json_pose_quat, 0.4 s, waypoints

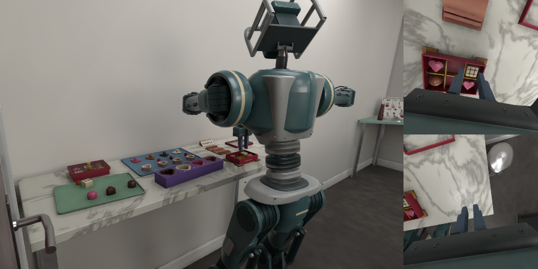R 366 -396 1000, 0 1 -100, 14 -99 -1, 13. L 365 -148 936, 2 -11 -99, 14 -98 11, 31. Base. Camera -606 690 1331, 83 -50 -25, -51 -86 3
{"right": {"position": [0.366, -0.396, 1.000], "rotation": [0.005, -0.998, -0.070, 0.000], "gripper": 0.013}, "left": {"position": [0.365, -0.148, 0.936], "rotation": [0.053, 0.996, 0.071, 0.005], "gripper": 0.031}, "base": [0.000, 0.000, 0.000]}

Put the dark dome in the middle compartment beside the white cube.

{"right": {"rotation": [0.004, -0.998, -0.070, 0.001]}, "left": {"position": [0.365, -0.148, 0.940]}}
